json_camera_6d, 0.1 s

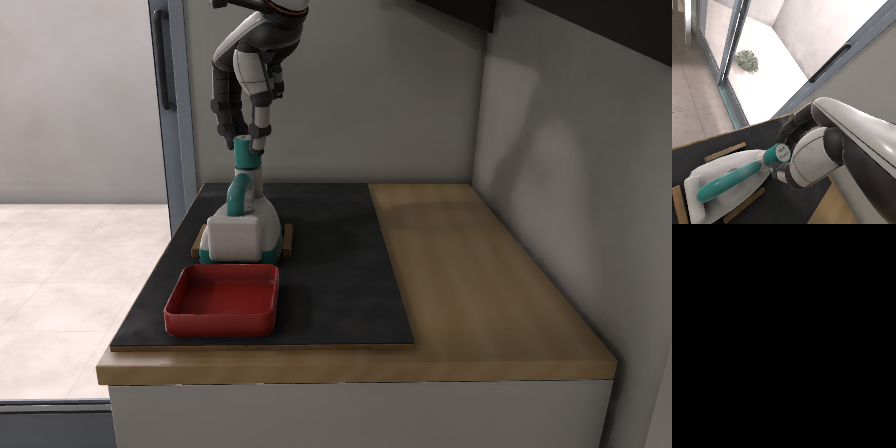R -135 -130 873, 0 93 37, -61 -29 74, 32, tips 22 39 176, 34 92 178, 9 92 178, -15 61 80, -31 59 72. Base. Camera 1157, 1 -93 -36
{"arm": {"position": [-0.135, -0.130, 0.873], "rotation": [-0.795, 0.228, -0.563, -0.607, -0.292, 0.739], "gripper": 0.032, "thumb": [0.022, 0.039, 0.176], "index": [0.034, 0.092, 0.178], "middle": [0.009, 0.092, 0.178], "ring": [-0.015, 0.061, 0.080], "little": [-0.031, 0.059, 0.072]}, "base": [0.000, 0.000, 0.000]}

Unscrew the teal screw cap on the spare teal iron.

{"arm": {"position": [-0.135, -0.131, 0.873], "rotation": [-0.651, 0.268, -0.710, -0.759, -0.251, 0.601], "gripper": 0.017, "thumb": [0.022, 0.056, 0.172], "index": [0.033, 0.083, 0.176], "middle": [0.008, 0.084, 0.175], "ring": [-0.015, 0.060, 0.080], "little": [-0.030, 0.059, 0.073]}, "base": [0.000, 0.000, -0.001]}
